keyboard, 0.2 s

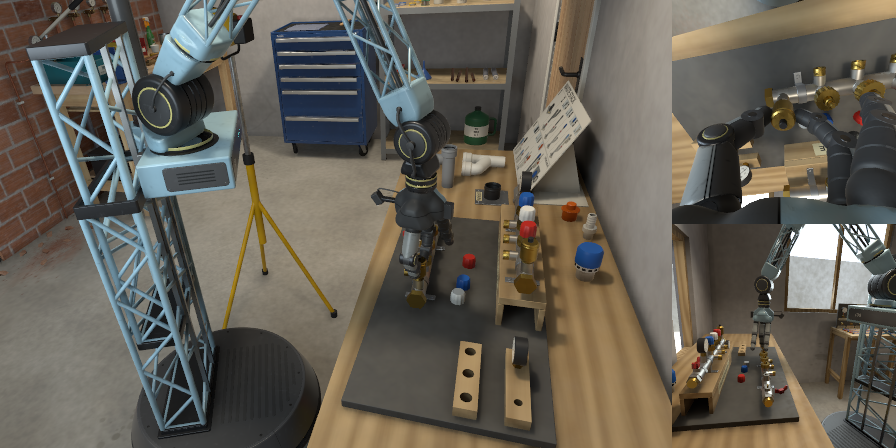R 135 595 837, 0 100 1, 49 0 87, 26, tips 0 -27 176, 30 105 172, 0 22 178, -30 107 171. Base. Camera 733, -3 51 86, 100 7 0

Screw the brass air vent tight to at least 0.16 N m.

> e24 x15 index 0 -2 1
